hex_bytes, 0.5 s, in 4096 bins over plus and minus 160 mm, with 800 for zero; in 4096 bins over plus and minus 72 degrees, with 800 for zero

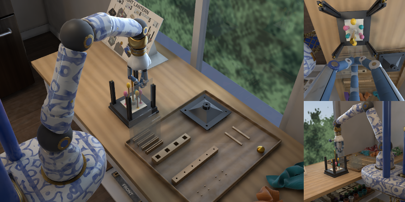R -50 932 1103, 2 100 -5, 100 -2 9, 0, tips 0 -7 147, 7 3 146, -9 6 147. Base. Camera 1135, 0 68 73, 100 0 0

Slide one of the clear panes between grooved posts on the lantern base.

81F7F49D47F57F9801FFF800800800800800800800800800800800800
